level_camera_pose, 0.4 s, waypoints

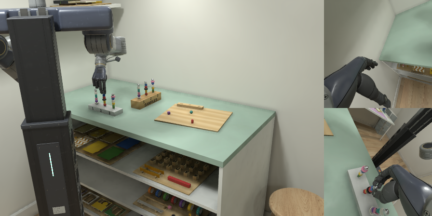R -353 559 1746, 0 100 0, 3 0 -100, 8, tips 15 33 124, 24 56 126, 6 56 125, -10 41 65, -22 39 59. L -723 437 1651, 0 100 0, 17 0 -99, 96, tips 15 12 123, 21 -106 124, 4 -106 125, -13 -107 122, -28 -104 102. Base. Camera 683, -1 36 93, 100 2 0
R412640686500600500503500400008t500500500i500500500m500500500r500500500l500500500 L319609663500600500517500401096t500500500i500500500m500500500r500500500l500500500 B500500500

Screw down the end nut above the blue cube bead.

R412640686500600500479500402000t501508498i499495499m500497499r500500496l501501496
